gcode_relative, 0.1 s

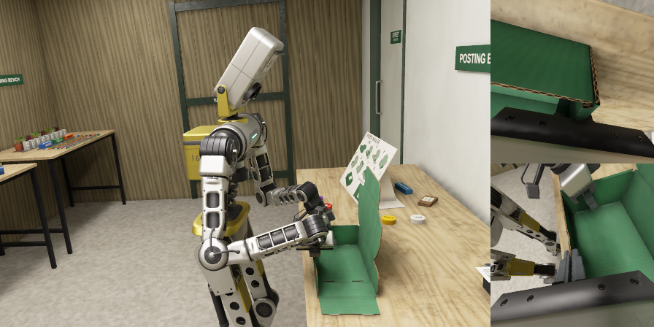R 312 -137 866, -10 71 -70, 99 12 -1, 3. L 369 31 820, 42 5 -91, -13 99 0, 9. Base. Camera 420 -1306 1476, -25 93 -25, 97 24 -8

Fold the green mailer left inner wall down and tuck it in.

T1 G91 G1 X0.0 Y0.0 Z0.0 A0.0 B0.0 C0.0 S0.0
T2 G91 G1 X0.0 Y0.0 Z6.0 A0.0 B0.0 C0.0 S36.3
